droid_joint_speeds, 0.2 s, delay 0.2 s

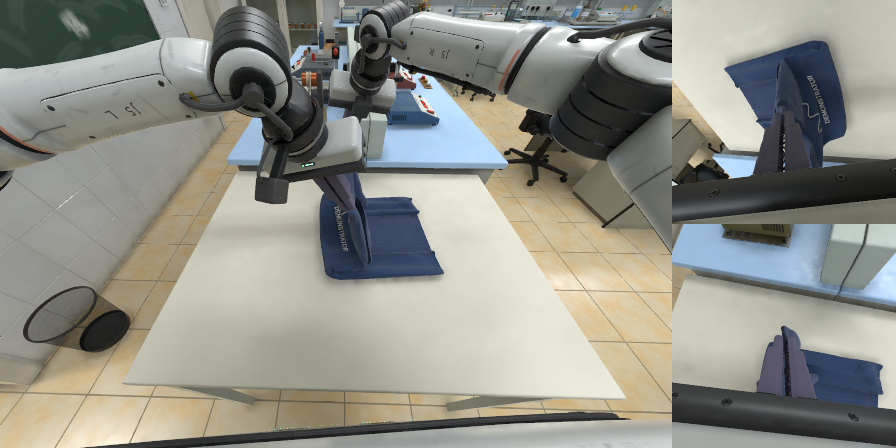R joints 103 11 -100 52 -86 65 42, 712 -59 1049, 46 17 -87, 4 -99 -17, 5. L joints 98 24 -81 108 -96 76 -103, 454 -40 1052, 30 -36 -88, 22 93 -31, 3. Torso joints 365. Base. Head -3 48. Camera 149 -4 1332, 67 -4 -74, -5 -100 0

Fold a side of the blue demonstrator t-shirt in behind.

[0.09, -0.46, 0.01, -0.49, -0.01, 0.15, 0.04, 0.97, 0.03, 0.39, 0.18, 0.10, 0.24, 0.06, -0.26, 0.98, 0.000, 0.000, 0.000, 0.00, 0.00, 0.00]
